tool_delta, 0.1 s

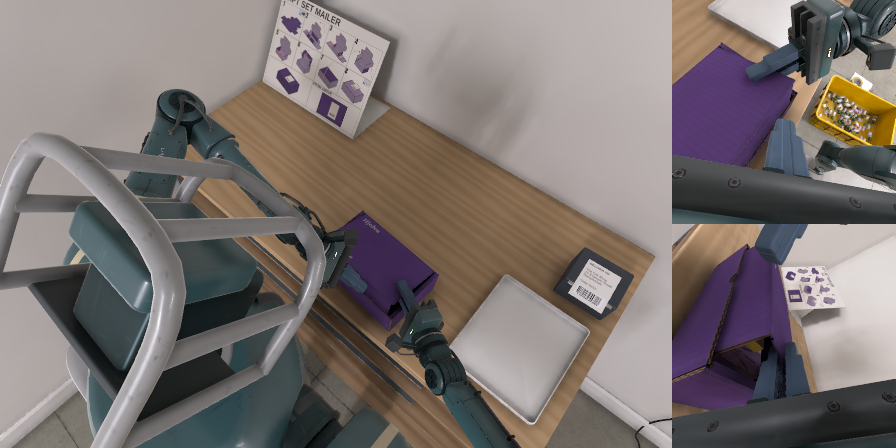R 129 859 390, -30 17 94, 19 -96 23, 6. L 36 822 380, 62 74 -26, -40 1 -92, 0. Base. Camera 1811, -1 84 55, 100 2 0

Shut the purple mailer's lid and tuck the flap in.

R501497501501500500494 L507484478492499509501 B500500500
